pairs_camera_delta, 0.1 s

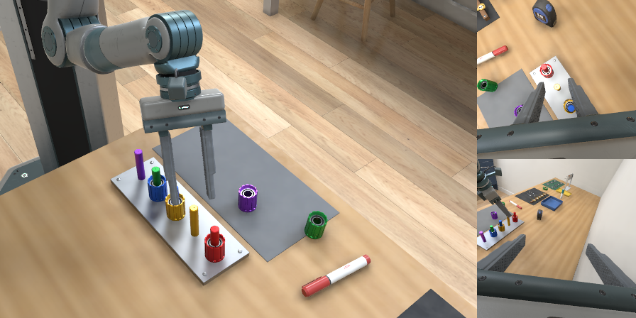R -518 -75 769, 73 69 0, -49 52 -71, 128. L -76 57 976, 8 94 32, -97 15 -18, 49. Camera 839, 2 -71 -70

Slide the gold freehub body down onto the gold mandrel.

R: position x=+0 y=+0 z=+0 rotation rx=-0.1 ry=+0.0 rz=+0.0 | L: position x=-33 y=-11 z=+46 rotation rx=+0.4 ry=-0.2 rz=+0.3
